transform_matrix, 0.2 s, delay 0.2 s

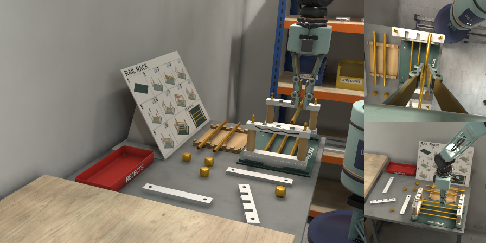R 510 -134 962, 0 0 -100, -36 93 0, 10. Base. Camera 1700 452 1316, -69 -65 -32, -69 72 3
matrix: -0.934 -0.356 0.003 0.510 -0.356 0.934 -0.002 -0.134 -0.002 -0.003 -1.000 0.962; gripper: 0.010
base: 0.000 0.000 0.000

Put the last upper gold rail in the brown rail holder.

matrix: -0.935 -0.356 -0.002 0.510 -0.356 0.935 -0.002 -0.134 0.002 -0.001 -1.000 0.979; gripper: 0.000
